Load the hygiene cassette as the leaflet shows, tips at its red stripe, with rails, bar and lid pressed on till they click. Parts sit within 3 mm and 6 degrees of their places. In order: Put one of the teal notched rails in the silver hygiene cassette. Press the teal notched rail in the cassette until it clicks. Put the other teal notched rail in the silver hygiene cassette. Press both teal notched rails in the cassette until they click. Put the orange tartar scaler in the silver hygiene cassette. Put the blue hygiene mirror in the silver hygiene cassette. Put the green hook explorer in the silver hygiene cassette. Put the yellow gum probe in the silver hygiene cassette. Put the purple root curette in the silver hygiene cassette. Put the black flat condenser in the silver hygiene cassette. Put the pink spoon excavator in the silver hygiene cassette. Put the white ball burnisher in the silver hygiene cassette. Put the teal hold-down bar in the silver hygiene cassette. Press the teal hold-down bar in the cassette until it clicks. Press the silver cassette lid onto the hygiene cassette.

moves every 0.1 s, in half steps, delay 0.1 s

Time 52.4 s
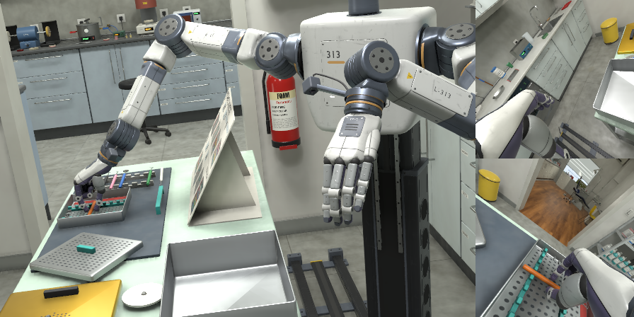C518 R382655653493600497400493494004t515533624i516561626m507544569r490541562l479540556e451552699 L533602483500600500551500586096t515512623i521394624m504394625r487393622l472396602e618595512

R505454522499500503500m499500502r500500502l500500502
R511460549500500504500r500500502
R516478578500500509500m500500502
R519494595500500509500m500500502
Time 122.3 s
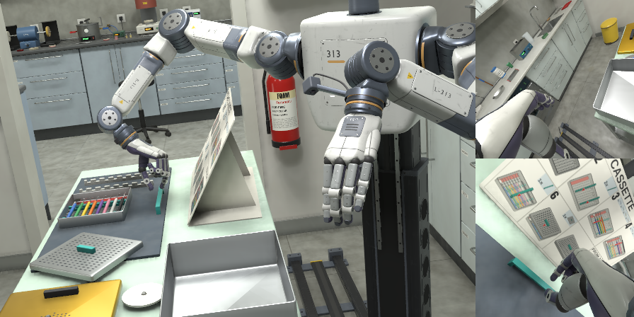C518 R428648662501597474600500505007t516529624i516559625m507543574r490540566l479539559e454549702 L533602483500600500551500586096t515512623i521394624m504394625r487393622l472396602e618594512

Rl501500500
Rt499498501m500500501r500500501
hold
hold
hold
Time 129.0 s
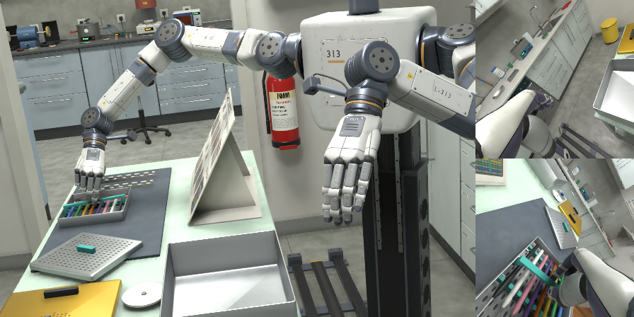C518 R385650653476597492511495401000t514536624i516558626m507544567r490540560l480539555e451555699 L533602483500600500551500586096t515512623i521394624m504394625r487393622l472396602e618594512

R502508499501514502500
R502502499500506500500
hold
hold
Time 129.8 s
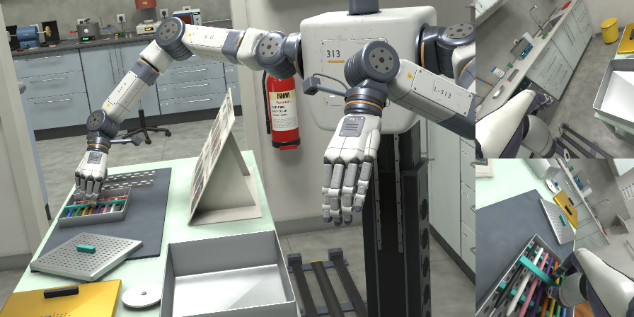C518 R385653653475597495501495400000t515536624i516558626m507544567r490540560l480539555e452554700 L533602483500600500551500586096t515512623i521394624m504394625r487393622l472396602e618594512

hold
hold
hold
Rt501505499i501495499
Rt500501500i500500501
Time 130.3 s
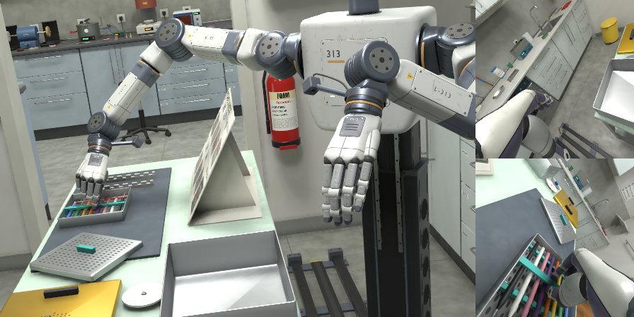C518 R385654653475597494501494400000t514536624i516558626m507544567r490540560l480539555e451555699 L533602483500600500551500586096t515512623i521394624m504394625r487393622l472396602e618594512

Rt500498500i500502500
Rt500495500i499503499
Ri499503499
hold
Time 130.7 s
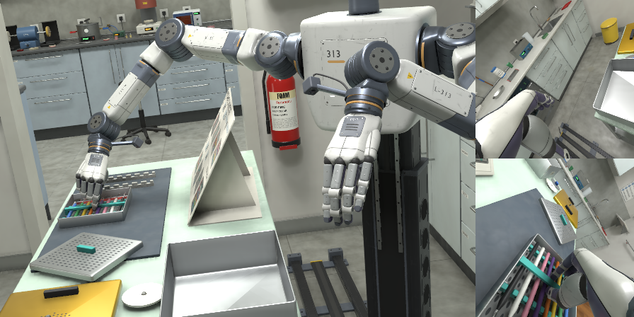C518 R385654653475597494501494400004t514533624i515560626m507544567r490540560l480539555e451555699 L533602483500600500551500586096t515512623i521394624m504394625r487393622l472396602e618594512

Ri500502500
Rt500498500
R498492501
R498476501503500501500t500498500e507490508
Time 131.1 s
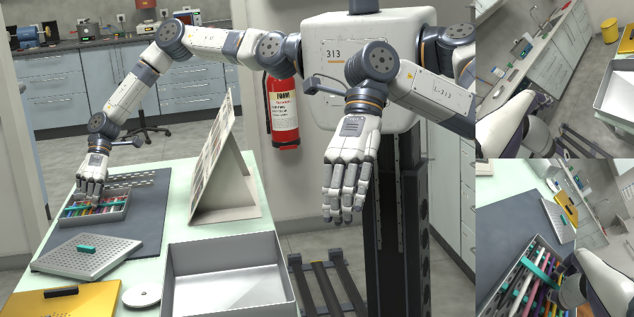C518 R385654653475597494501494400007t514531624i515562626m507544567r490540560l480539555e451555699 L533602483500600500551500586096t515512623i521394624m504394625r487393622l472396602e618594512

R498476508505498502500t500501500m500500502r500500502l500500501e510488510
R496492518508494502500m500501503l500500502
R497510520508494502500m500501504
R497518511504496500500m500501504r500500502l500500502
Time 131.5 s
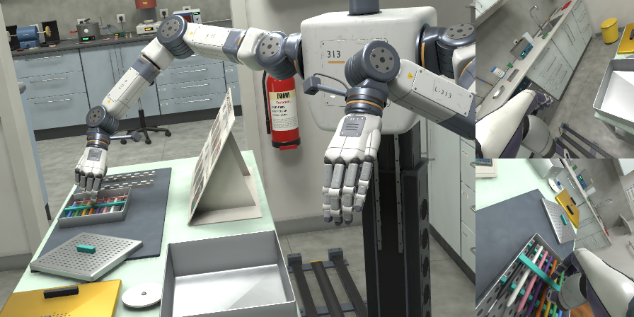C518 R385650655474597497503498400008t514531624i515563626m507544568r491540561l479539556e453553701 L533602483500600500551500586096t515512623i521394624m504394625r487393622l472396602e618595512

R499518503502498499500i500499499m500500502r500500502l500500502
R499524503i500498499m499500502
R499524503r500500502
Ri500498500l500500501
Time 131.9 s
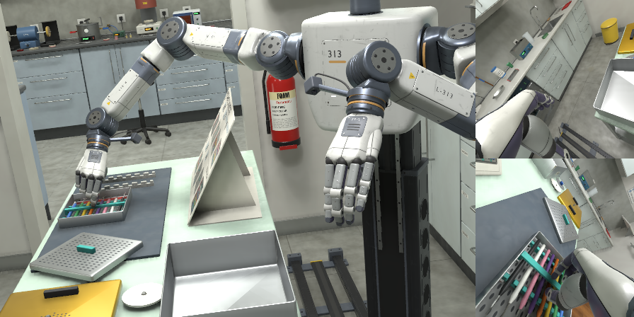C518 R384652656473596498505499400007t514531624i515563625m506545572r491540564l479538558e452554700 L534602483500600500551500586096t515512623i521394624m504394625r487393622l472396602e618595512

Rm500499501
hold
R498524505
Ri500498501
hold
R498516505
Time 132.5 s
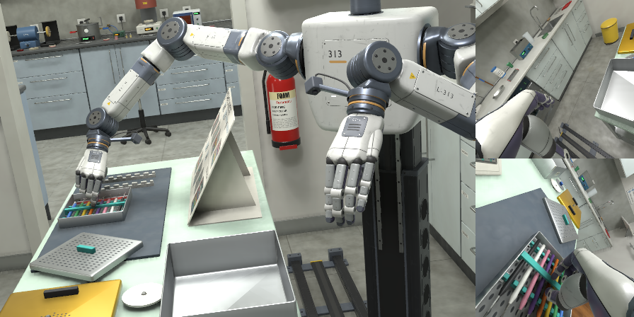C518 R384652656473596497505499400007t514531624i515562625m506544573r491540565l479538559e452554700 L534602483500600500551500586096t515512623i521394624m504394625r487393622l472396602e618595512

R498506505
R498490505
R498470505
R499458503i501497499
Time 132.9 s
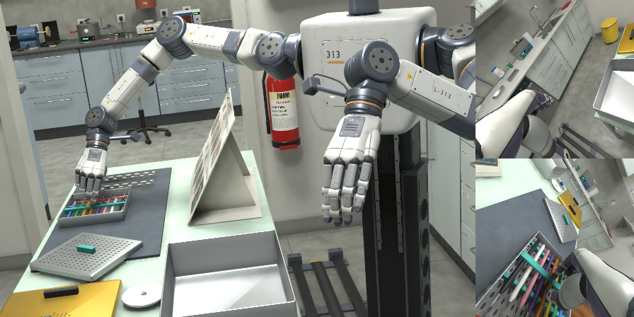C518 R384650657474597499505500400007t514531624i515563626m506544573r491540565l479538559e452553700 L533602483500600500551500586096t515512623i521394624m504394625r487393622l472396602e618595512

R502462499i500500499m500500501
R502476499r499501501
Rl500501501
hold
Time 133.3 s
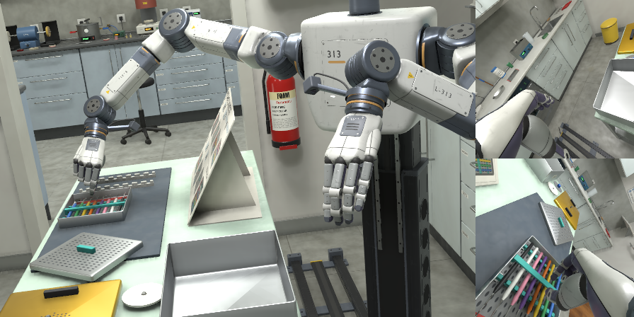C518 R385643657474597499505500400006t514531624i516561625m506544574r490540566l479538559e454549701 L534602483500600500551500586096t515512623i521394624m504394625r487393622l472396602e618595512

hold
hold
R503498480499504498500t501498500i500503500
R504500459500510496500
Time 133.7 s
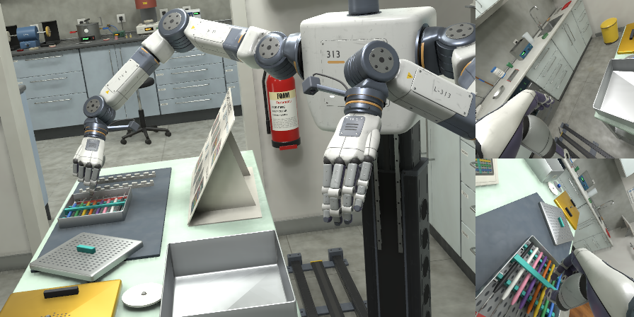C518 R384644657474597499505500400006t514531624i515561625m506544574r490541566l479539560e454548701 L533602483500600500551500586096t515512623i521394624m504394625r487393622l472396602e618595512

R507502434499516494500
R509502417498518492500
R511500405497520490500
R511500397496522489500
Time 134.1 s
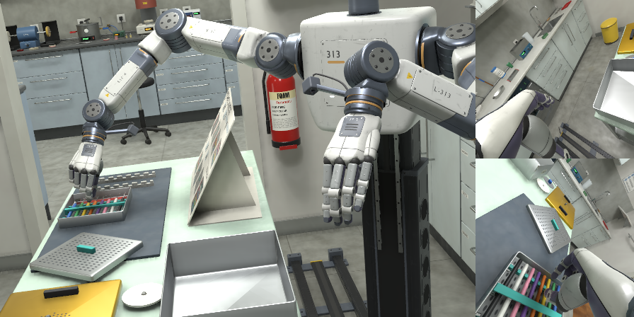C518 R386644642479598501493499400009t515529624i516564625m506544574r490541566l479539560e452548698 L533602483500600500551500586096t515512623i521394624m504394625r487393622l472396602e618595512

R511500396497524490500
R511502396497524490500e474512462
R509502406497522490500e477512463
R507498418497520490500
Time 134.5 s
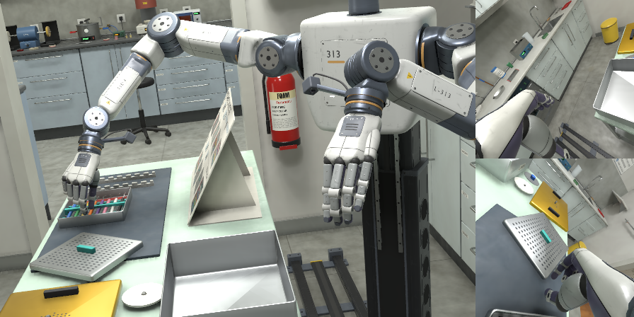C518 R389644623486599502478499402009t515529624i516564625m506544574r490541566l479539560e447549691 L533602483500600500551500586096t515512623i521394624m504394625r487393622l472396602e618594512

R507498427498518492500
R508498424496518493500
R508500420496518493500
R508502415498518492500
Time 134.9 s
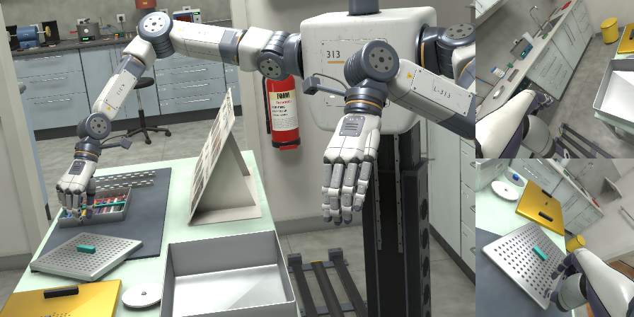C518 R390644606493600502465499406009t515529624i516564625m506544574r490541566l479539560e442548680 L533602483500600500551500586096t515512623i521394624m504394625r487393622l472396602e618595512

R510504412497518490500
R509508426498516492500
R507514450498512497500e495488429
R504514475499506498500e497496458
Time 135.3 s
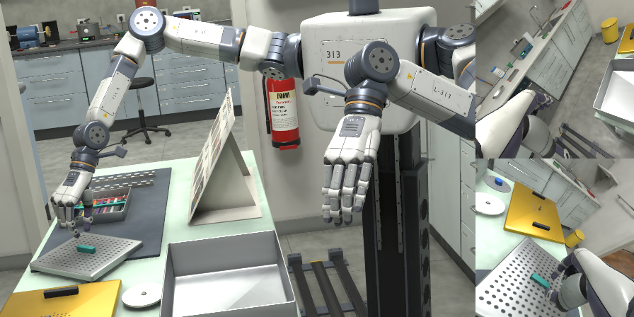C518 R393645587500600501452500412009t515529624i516564625m506544574r490541566l479539560e439542660 L533602483500600500551500586096t515512623i521394624m504394625r487393622l472396602e618595512

Re498500485
hold
hold
R500502500
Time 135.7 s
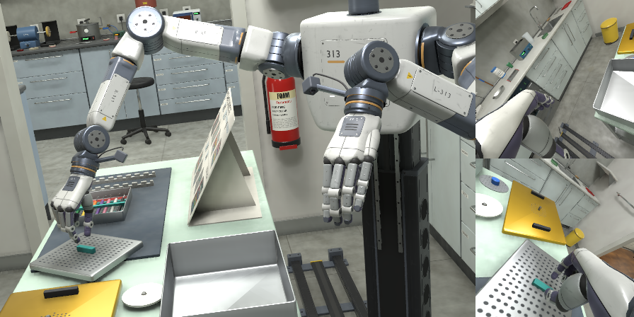C518 R393647585500600500451500413009t515529624i516564625m506544574r490541566l479539560e438542654 L533602483500600500551500586096t515512623i521394624m504394625r487393622l472396602e618594512

R502514499
R504528500
R503536501
R500532500498500501500
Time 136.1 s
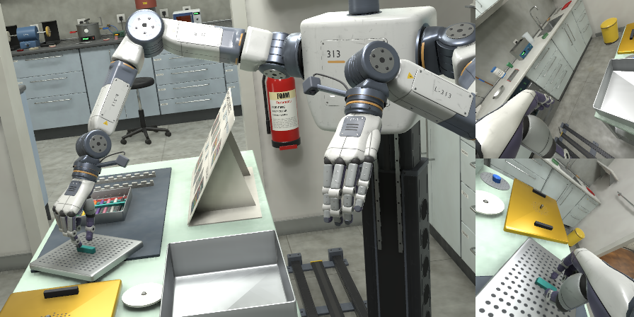C518 R394651585500600500451500413009t515529624i516564625m506544574r490541566l479539560e438544654 L533602483500600500551500586096t515512623i521394624m504394625r487393622l472396602e618594512

R500520500
hold
hold
hold
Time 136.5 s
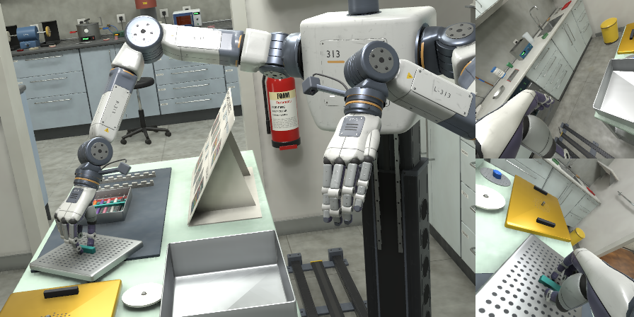C518 R394654585500600500451500413009t515529624i516564625m506544574r490541566l479539560e437547653 L533602483500600500551500586096t515512623i521394624m504394625r487393622l472396602e618594512

Rt500505500i500497500
hold
Rt500505500i500496500
Rt500504500i500496500
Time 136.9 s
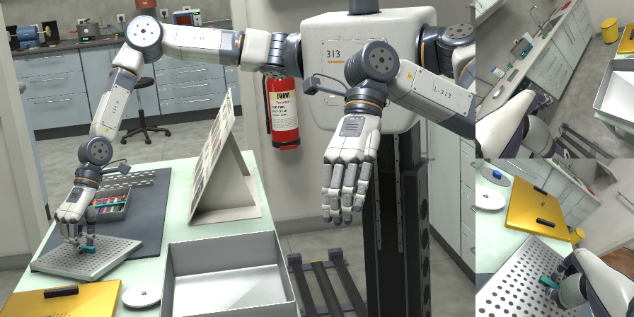C518 R394654585500600500451500413005t515533624i516561625m506544574r490541566l479539560e437547654 L533602483500600500551500586096t515512623i521394624m504394625r487393622l472396602e618594512

Rt499499500i500496500
R500500500i500496500
Rt500502500i500499500
Rt501508498i501495498m500500499r500500499l500500499
Rt501514496i502490496m500500497r500500497l500500497
Rt501516495i502487495l501500497
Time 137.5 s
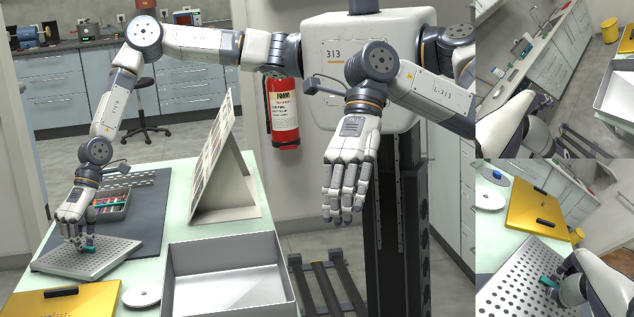C518 R394654585500600500451500413002t515534625i516558625m506544574r490541566l479539560e437547654 L533602483500600500551500586096t515512623i521394624m504394625r487393622l472396602e618594512

Rt501514495m500500497r500500497
Ri502487495m500500497r500500497l501501498
Rm500500497l501501498
Rm500500497r500500497l500500498
Rm500500497r500500497l500500498
Rl501498499
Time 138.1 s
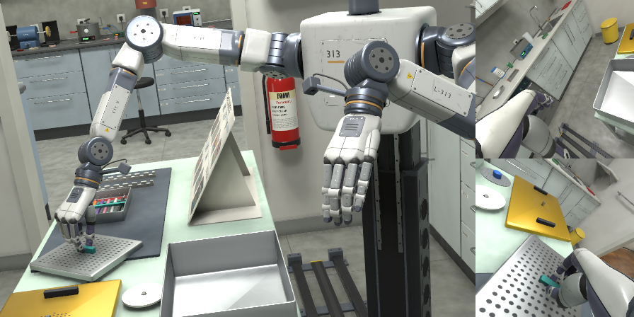C518 R394654585500600500451500413000t515535624i516557625m506544569r490541561l479540555e437547654 L533602483500600500551500586096t515512623i521394624m504394625r487393622l472396602e618594512

hold
hold
hold
Rr500501500
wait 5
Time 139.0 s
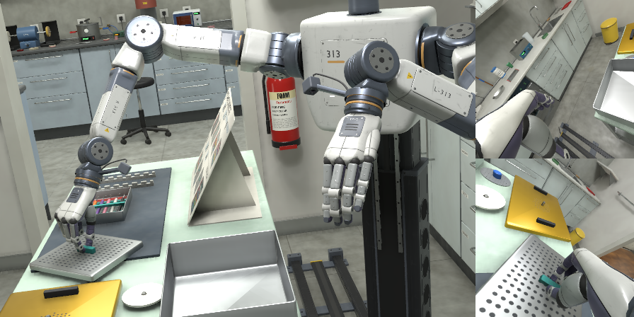C518 R394654585500600500451500413000t515535624i516557625m506544567r490541559l479538554e437547654 L533602483500600500551500586096t515512623i521394624m504394625r487393622l472396602e618594512

R500482500
R500464500
R500442504500502500500
R499432514500506500500
